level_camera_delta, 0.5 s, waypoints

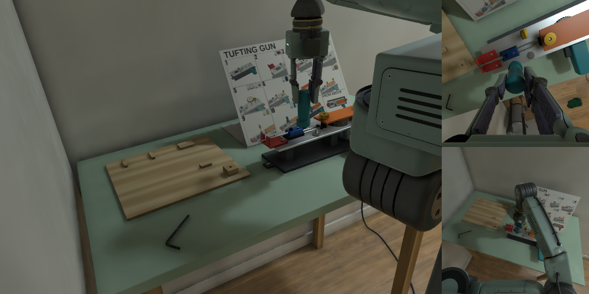R 179 264 751, -1 100 -1, 100 1 6, 29. Base. Camera 457, -4 46 89, 100 9 0

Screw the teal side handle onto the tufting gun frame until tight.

R539516524501487499471 B500500500
